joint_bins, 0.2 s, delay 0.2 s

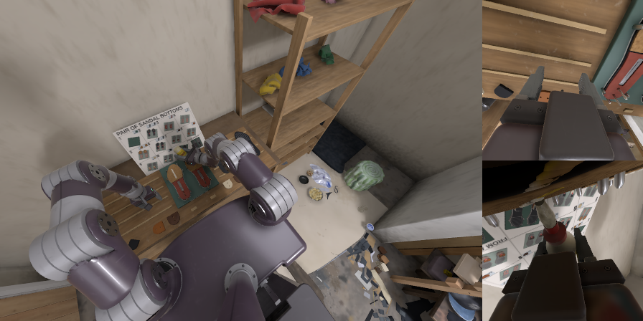R joints -4 87 26 52 -36 -71 -166, 627 -16 107, 79 61 -13, -60 80 8, 43. L joints 3 49 39 75 -2 17 0, 450 221 73, 0 0 -100, 1 -100 0, 70. Torso joints 848. Base. Camera -4 -20 909, 41 -29 -86, -56 -83 1

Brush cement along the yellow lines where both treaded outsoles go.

127 123 134 134 130 122 124 92 128 128 128 128 128 128 128 190 128 128 128 128
